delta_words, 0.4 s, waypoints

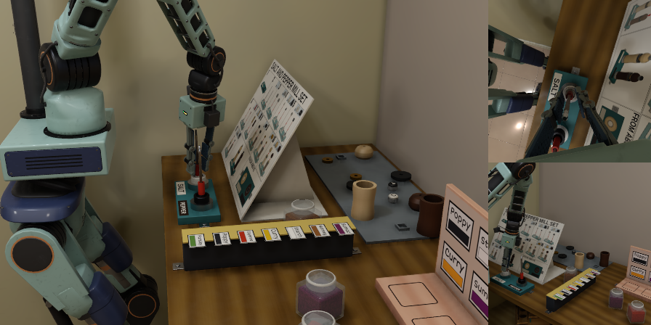R -120 517 1323, -12 98 17, 78 -1 62, 28. Base. Camera 599, 0 36 93, 100 1 0

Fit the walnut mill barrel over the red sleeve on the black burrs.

R left 1 up 21 away 1 tipaway 0 close 1 B500500500
